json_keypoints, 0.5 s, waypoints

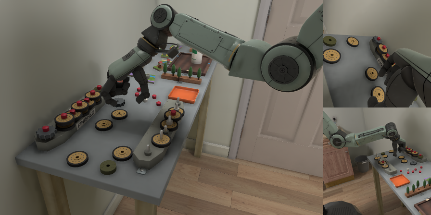R 667 65 808, -1 0 -100, 60 80 0, 35, tips 20 19 135, 20 93 137, 8 53 89, -14 49 80. Base. Camera 185 562 1198, 50 -70 -51, -80 -59 3
{"arm": {"points": [667.7, 64.7, 927.8, 650.1, 42.9, 807.9, 683.0, 86.8, 807.7], "thumb": [20.0, 18.9, 135.3], "index": [20.5, 93.3, 136.7], "middle": [8.0, 52.5, 89.1], "ring": [-13.5, 48.5, 79.5]}, "base": [0.0, 0.0, 0.000]}

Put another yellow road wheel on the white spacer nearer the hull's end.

{"arm": {"points": [713.0, 52.2, 902.7, 696.7, 30.3, 782.6, 729.2, 74.5, 782.7], "thumb": [20.1, 18.8, 135.3], "index": [19.9, 93.9, 137.0], "middle": [8.0, 52.7, 88.7], "ring": [-13.5, 48.0, 79.6]}}
